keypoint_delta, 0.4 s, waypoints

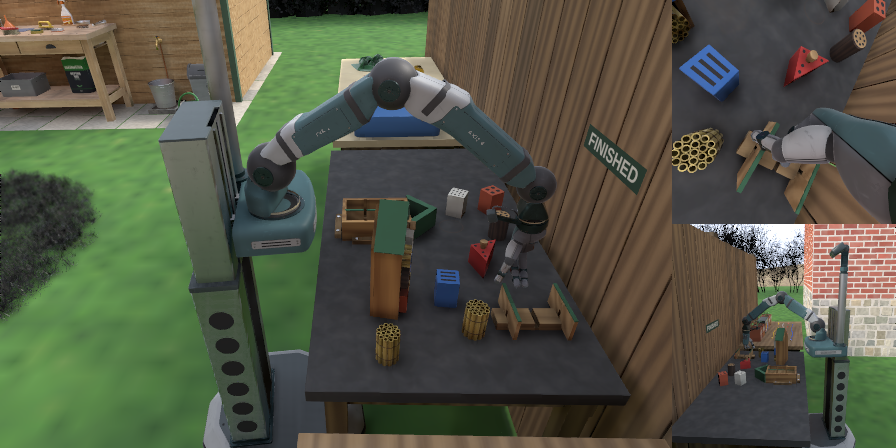R 396 672 755, -5 79 -61, 24 60 76, 0, tips 62 46 113, 21 48 121, 4 48 120. Base. Camera 1599, -2 55 83, 100 3 0

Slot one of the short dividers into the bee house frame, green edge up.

R501523501501499499501499499i500500500m501500500 B500500500
